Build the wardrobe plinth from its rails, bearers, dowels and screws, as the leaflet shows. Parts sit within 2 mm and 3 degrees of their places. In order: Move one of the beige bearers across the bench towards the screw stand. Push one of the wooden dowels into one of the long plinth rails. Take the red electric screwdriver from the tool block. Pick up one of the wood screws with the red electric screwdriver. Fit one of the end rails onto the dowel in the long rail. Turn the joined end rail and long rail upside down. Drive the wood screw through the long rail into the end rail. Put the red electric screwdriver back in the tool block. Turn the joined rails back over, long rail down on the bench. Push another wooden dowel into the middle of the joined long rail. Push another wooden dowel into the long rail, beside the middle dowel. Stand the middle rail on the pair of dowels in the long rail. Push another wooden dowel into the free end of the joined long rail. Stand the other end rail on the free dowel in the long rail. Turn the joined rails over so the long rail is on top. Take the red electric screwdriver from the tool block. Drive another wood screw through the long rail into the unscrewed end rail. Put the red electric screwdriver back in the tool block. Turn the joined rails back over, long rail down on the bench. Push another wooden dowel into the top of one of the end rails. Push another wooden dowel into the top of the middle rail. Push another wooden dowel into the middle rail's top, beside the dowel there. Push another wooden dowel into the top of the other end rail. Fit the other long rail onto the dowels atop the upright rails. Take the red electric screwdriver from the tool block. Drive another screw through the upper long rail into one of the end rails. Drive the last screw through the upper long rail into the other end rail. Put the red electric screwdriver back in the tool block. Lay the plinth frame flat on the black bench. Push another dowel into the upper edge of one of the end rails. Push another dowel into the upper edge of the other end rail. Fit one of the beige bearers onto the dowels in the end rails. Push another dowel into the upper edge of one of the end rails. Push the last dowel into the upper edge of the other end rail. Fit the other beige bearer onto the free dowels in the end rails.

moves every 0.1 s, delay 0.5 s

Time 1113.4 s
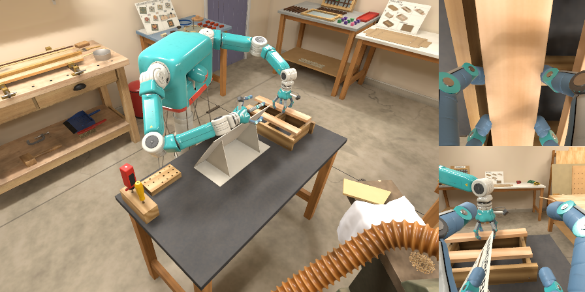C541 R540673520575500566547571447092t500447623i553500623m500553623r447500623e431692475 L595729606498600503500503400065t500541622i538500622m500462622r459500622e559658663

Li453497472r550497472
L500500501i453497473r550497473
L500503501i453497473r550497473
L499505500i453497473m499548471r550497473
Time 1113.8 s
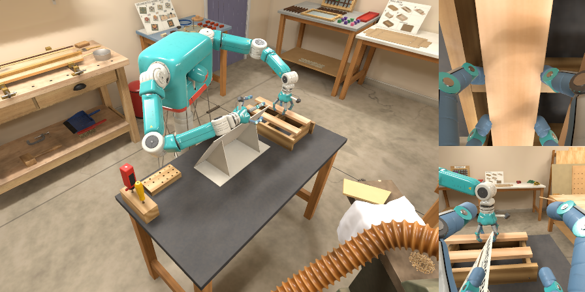C541 R540673520575500566547571447092t500447623i553500623m500553623r447500623e431692475 L596732605497600505500505400065t500541622i538500622m500462622r459500622e558659660

L499505500t500467488i453497473m499548471r550497473
L499504500i453497473m499548471r550497473
L499504500i453497473m499548471r550497472
L499505500i453497473m499548471r550497472
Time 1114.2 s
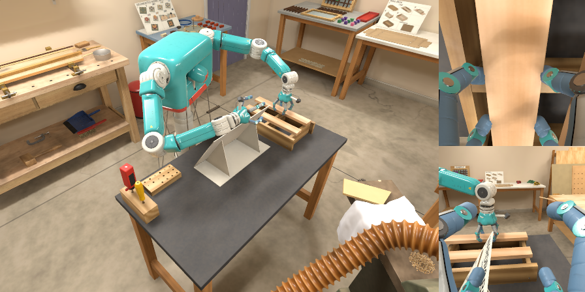C541 R540673520575500566547571447092t500447623i553500623m500553623r447500623e431692475 L596732605497600505500505400065t500541622i538500622m500462622r459500622e558659660

Li453496473m499548471r550496473
Li453496473m499548471r550496473
Li453496473m499548471r550496473
Li453496473m499548471r550496473
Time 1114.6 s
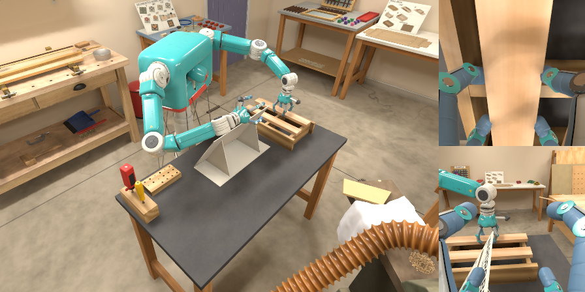C541 R540673520575500566547571447092t500447623i553500623m500553623r447500623e431692475 L596735605497600505500505400065t500541622i538500622m500462622r459500622e558661659

L499508500500500500500i453496473m499548471r550496472
L499512500i453496473m499548471r550496473
L499515500i453496473m499548471r550496473
L498517500t500466487m500548472
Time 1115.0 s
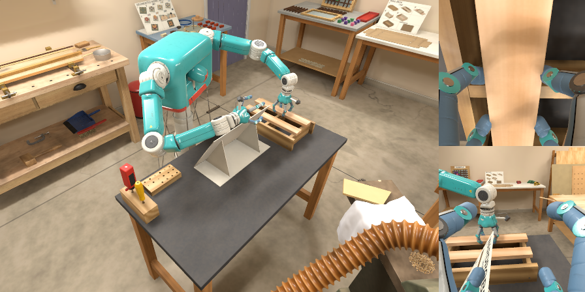C541 R540673520575500566547571447092t500447623i553500623m500553623r447500623e431692475 L596735605497600505500505400065t500541622i538500622m500462622r459500622e558661659

L498517500
hold
hold
L498520500
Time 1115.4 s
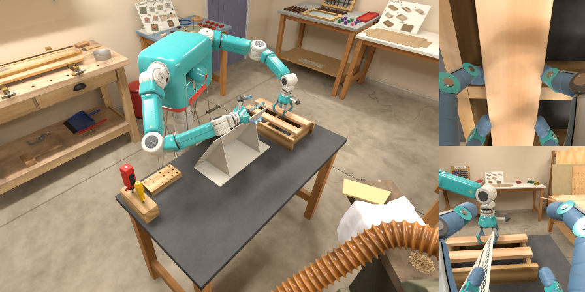C541 R539673520575500566547571447092t500447623i553500623m500553623r447500623e431692475 L596736605498600504500504400066t500541622i538500622m500462622r459500622e558662659

L498524500
hold
L498523500
hold
